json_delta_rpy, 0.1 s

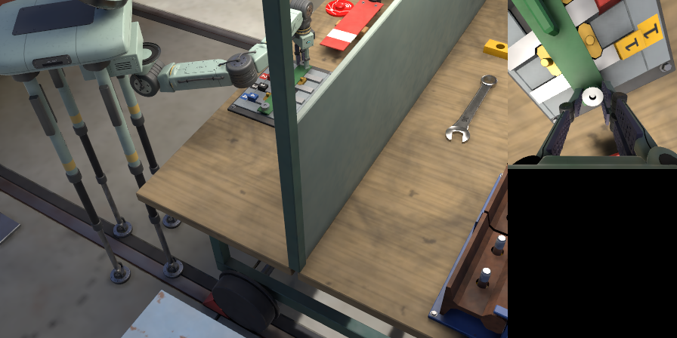R 816 140 56, 0 0 -100, -35 94 0, 30. Base. Camera 547 -1777 1507, 0 69 -73, 99 -11 -10

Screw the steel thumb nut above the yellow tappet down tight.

{"arm": {"position": {"x": -0.2, "y": 0.6, "z": -0.1}, "rotation": {"roll": -0.2, "pitch": -0.2, "yaw": -10.7}, "grip": 0.22}}
